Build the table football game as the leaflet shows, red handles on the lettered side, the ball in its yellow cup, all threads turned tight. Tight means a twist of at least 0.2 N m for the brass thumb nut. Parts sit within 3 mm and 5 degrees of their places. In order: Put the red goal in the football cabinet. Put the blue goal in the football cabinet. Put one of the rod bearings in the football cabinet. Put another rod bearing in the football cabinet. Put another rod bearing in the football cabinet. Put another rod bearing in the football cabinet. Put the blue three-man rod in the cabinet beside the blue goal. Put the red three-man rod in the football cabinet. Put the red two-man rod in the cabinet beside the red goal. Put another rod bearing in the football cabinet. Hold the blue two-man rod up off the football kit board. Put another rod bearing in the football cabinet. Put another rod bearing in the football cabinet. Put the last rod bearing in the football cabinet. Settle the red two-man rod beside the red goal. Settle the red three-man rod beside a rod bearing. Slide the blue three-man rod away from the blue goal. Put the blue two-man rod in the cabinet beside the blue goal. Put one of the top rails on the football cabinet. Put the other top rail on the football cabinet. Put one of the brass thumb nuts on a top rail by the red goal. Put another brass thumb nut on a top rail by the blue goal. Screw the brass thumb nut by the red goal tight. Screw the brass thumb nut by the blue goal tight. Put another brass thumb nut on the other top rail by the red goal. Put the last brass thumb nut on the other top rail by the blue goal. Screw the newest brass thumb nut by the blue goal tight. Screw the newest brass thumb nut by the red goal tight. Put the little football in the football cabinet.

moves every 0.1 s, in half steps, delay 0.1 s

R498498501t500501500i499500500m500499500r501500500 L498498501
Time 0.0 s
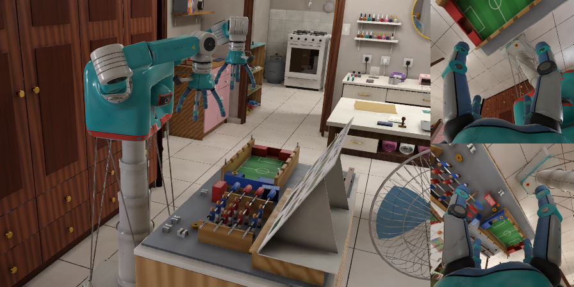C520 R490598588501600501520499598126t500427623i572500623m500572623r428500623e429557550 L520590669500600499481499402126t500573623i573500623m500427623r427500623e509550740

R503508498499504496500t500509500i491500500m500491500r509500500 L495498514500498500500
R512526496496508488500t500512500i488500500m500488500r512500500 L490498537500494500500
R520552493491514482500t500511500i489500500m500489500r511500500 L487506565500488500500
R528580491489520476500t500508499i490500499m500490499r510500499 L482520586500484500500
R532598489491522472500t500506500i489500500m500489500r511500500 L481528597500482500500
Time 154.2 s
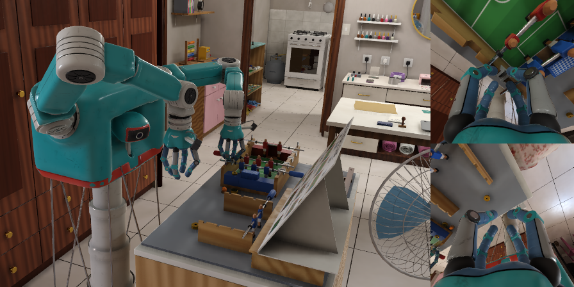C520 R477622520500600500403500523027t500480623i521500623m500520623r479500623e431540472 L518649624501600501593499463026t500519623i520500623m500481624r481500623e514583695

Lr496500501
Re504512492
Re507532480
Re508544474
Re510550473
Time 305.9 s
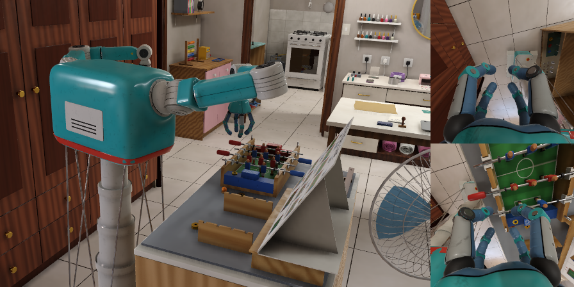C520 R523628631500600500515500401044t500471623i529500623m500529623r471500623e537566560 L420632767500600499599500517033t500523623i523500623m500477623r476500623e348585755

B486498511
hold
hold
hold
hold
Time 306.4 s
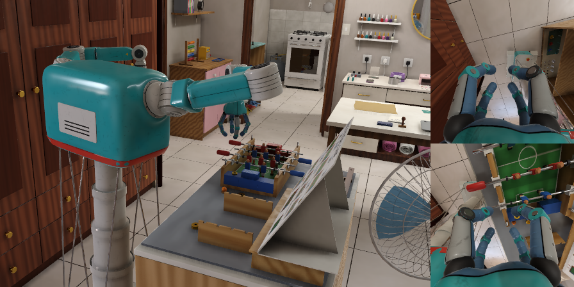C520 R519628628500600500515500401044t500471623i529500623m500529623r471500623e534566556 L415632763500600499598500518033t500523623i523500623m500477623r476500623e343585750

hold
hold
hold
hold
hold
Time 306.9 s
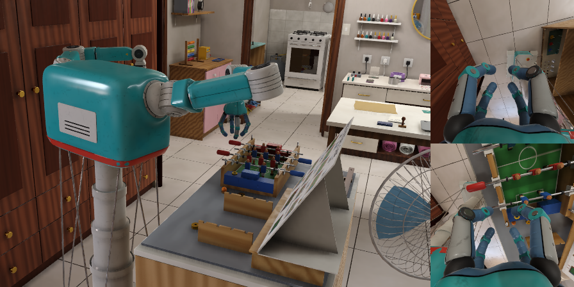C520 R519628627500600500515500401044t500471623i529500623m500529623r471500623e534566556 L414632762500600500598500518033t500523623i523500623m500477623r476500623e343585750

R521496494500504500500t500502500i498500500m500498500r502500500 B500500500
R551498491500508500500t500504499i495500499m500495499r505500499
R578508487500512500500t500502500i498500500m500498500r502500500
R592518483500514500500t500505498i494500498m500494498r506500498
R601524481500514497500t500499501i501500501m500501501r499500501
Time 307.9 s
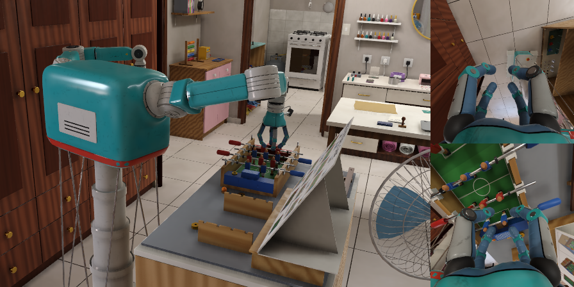C520 R556636621499600500496500400039t500473623i526500623m500526623r474500623e533567554 L414632762500600500598500518033t500523623i523500623m500477623r476500623e343585750

R600530483499516498500
R600530483499514498500
R600532483499514498500
R600532483500516500500
R600532483502516499500
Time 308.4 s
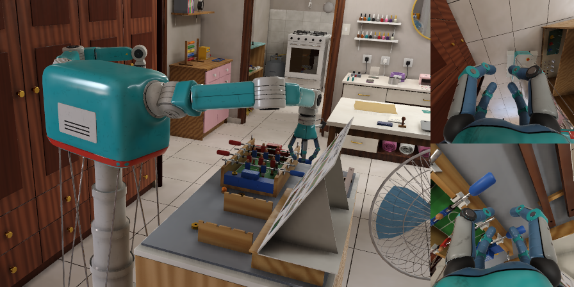C520 R583645617500600500482500402039t500473623i526500623m500526623r474500623e540576561 L414632762500600500598500518033t500523623i523500623m500477623r476500623e343585750

R597530482500516497500e525540559
R581526484499516498500e521538562
R563518490500520497500
R538514494500528497500
R519510496499534498500
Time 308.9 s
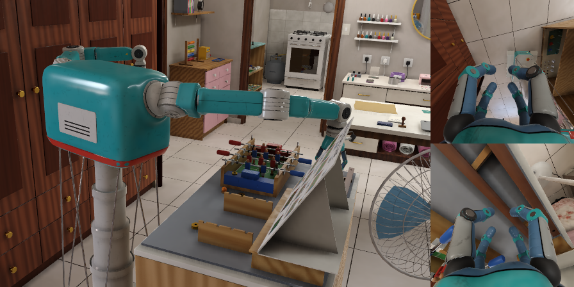C520 R606654614499600500466500406039t500473623i526500623m500526623r474500623e546588576 L414632762500600500598500518033t500523623i523500623m500477623r476500623e343585750

R508506497499536498500
R503506498500536497500
R502506499502536499500
R502506499500538500500
R500504500500536500500
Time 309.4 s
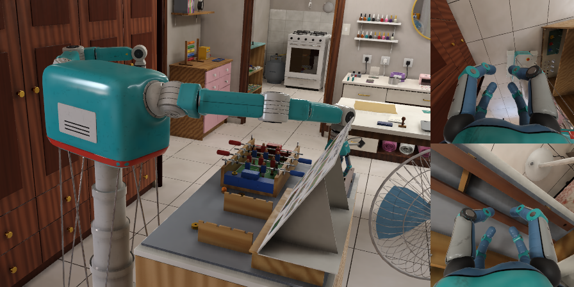C520 R609657613500600500437500422039t500473623i526500623m500526623r474500623e546590579 L414632762500600500598500518033t500523623i523500623m500477623r476500623e343585750

R500504500502536499500
R499504498502538499500
R499504498500536500500
R499504498500534500500
R499504498500532500500
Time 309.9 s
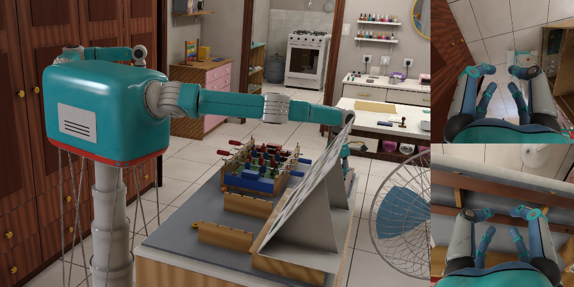C520 R610659613500600500415500448039t500473623i526500623m500526623r474500623e546591580 L414632762500600500598500518033t500523623i523500623m500477623r476500623e343585750

R499502498500520500500
hold
hold
hold
R484506499
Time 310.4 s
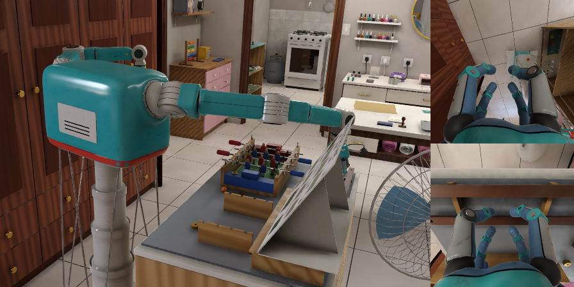C520 R610660613500600500408500462039t500473623i526500623m500526623r474500623e546592580 L414632762500600500598500518033t500523623i523500623m500477623r476500623e343585750

R473514500
R477524500
R487526500
R496518501
hold
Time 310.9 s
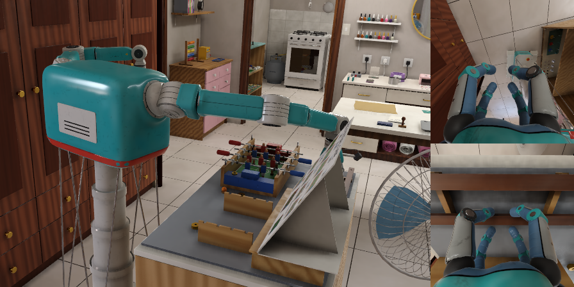C520 R605665614500600500408500461039t500473623i526500623m500526623r474500623e546592576 L414632762500600500598500518033t500523623i523500623m500477623r476500623e343585750

R499498498
Rt500504500i496500500m500495500r504500500
Rt500512500i488500500m500488500r512500500
Rt500504499i494500498m500494498r506500498
Rt500501500i497500500m500497500r503500500
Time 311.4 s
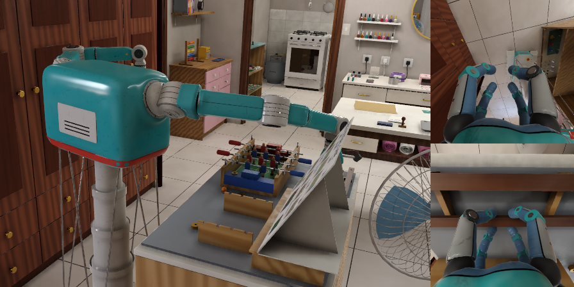C520 R605666614500600500408500462029t500479624i522500624m500522624r478500624e546592577 L414632762500600500598500518033t500523623i523500623m500477623r476500623e343585750

Rt500505497i493500496m500492496r508500496
Rt500511496i485500494m500485494r515500494
R499494498t500515493i479500490m500479489r521500490
R499478498
R499458498i481500491
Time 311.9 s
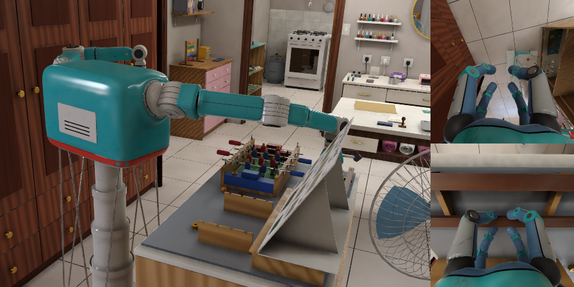C520 R605665613500600500408500461026t500480623i520500623m500520623r480500623e546592577 L414632762500600500598500518033t500523623i523500623m500477623r476500623e343585750

R499446498
R500442500m500481491
R499442498501502502500
R497444500
R497444500
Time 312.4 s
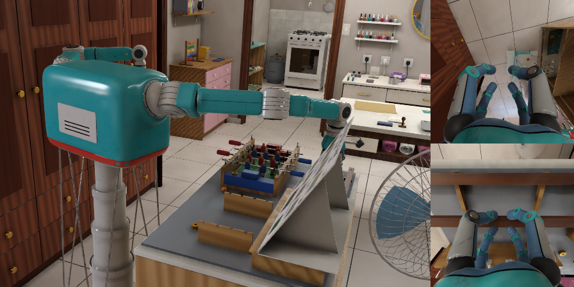C520 R605651613500600500407500462026t500480623i520500623m500520623r480500623e545586574 L414632762500600500598500518033t500523623i523500623m500477623r476500623e343585750

R495444504
R486446511500504500500
R472452523500508500500
R450466543500516500500
R429480559501522502500
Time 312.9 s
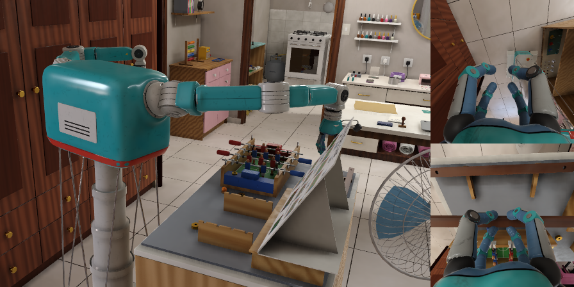C520 R601638617500600500406500466026t500480623i520500623m500520623r480500623e544580572 L414632762500600500598500518033t500523623i523500623m500477623r476500623e343585750

R418488567501524502500
R415492569501526502500
R409494566501528502500
R407496560501528502500
R403496551501526502500
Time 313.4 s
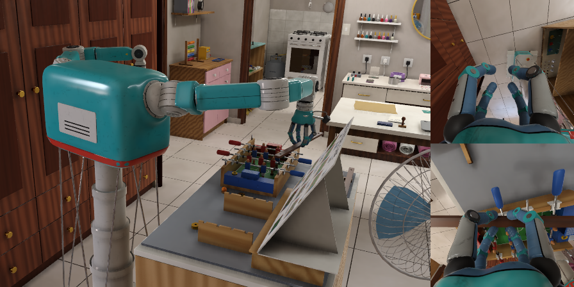C520 R578636635500600500401500490026t500481623i520500623m500520623r480500623e543578571 L414632762500600500598500518033t500523623i523500623m500477623r476500623e343585750

R400498543501526502500e500490507
R395498534501528502500
R394498525501528502500
R392500519501526502500
R394500515501526502500
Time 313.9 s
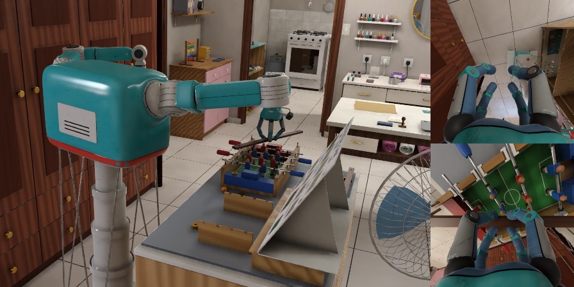C520 R551636644500600500401500514025t500481623i520500623m500520623r480500623e543576572 L414632762500600500598500518033t500523623i523500623m500477623r476500623e343585750

R402500513501522502500
R416502511498514501500
R442504506498494501500
R470506503500474500500
R487506500501464502500
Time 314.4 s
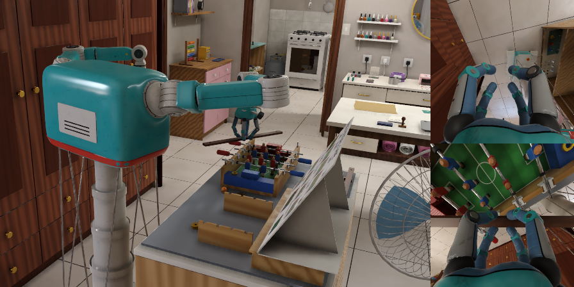C520 R530637647500600500402500521025t500481623i520500623m500520623r480500623e545577576 L414632762500600500598500518033t500523623i523500623m500477623r476500623e343585750

R493506500501462502500
R496506501500462500500
R497506500500462500500
R499504498500464500500
R500504497500464500500
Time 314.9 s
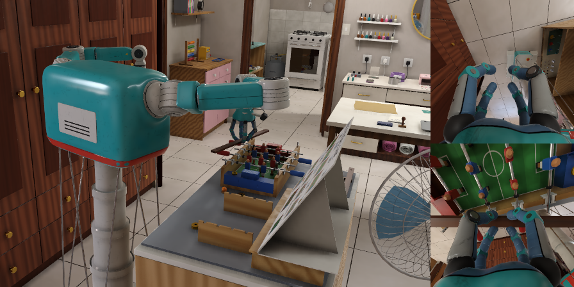C520 R528640648499600500401499486025t500481623i520500623m500520623r480500623e545579577 L414632762500600500598500518033t500523623i523500623m500477623r476500623e343585750

R499504498500464497500
R499504498500468497500e500496500
R499502498500480500500
hold
hold
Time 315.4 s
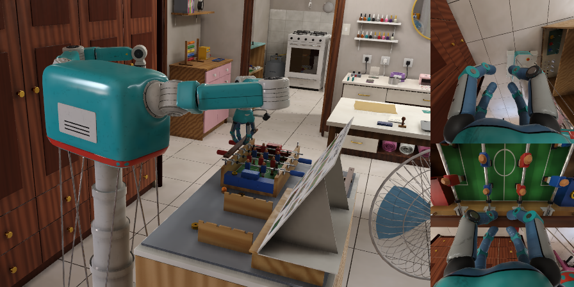C520 R528641648500600500408500461025t500481622i519500623m500519623r481500623e545578577 L414632762500600500598500518033t500523623i523500623m500477623r476500623e343585750

R490504497
R484508495500502500500
hold
R496500498
R499498498
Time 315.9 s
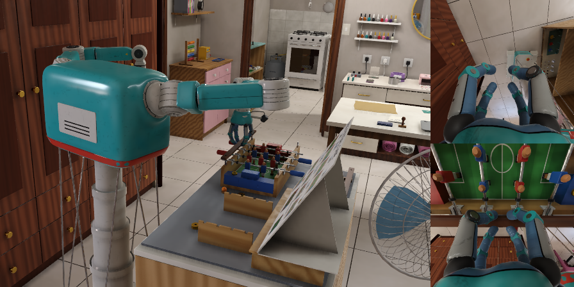C520 R526643647500600500408500462025t500481622i519500623m500519623r481500623e545579577 L414632762500600500598500518033t500523623i523500623m500477623r476500623e343585750

hold
R499498498
R499502498
R498508497502502499500
R498510497
R499508498
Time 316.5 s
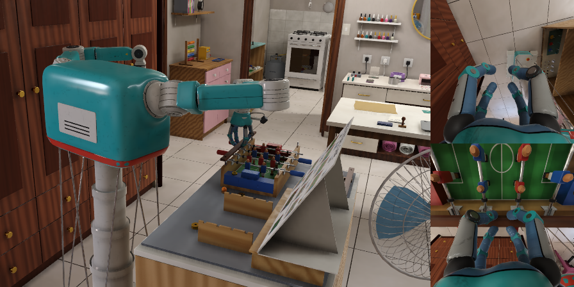C520 R526645647500600501407501463025t500481622i519500623m500519623r481500623e545580577 L414632762500600500598500518033t500523623i523500623m500477623r476500623e343585750

hold
R499500498
hold
hold
R499510498498500501500
R499520498
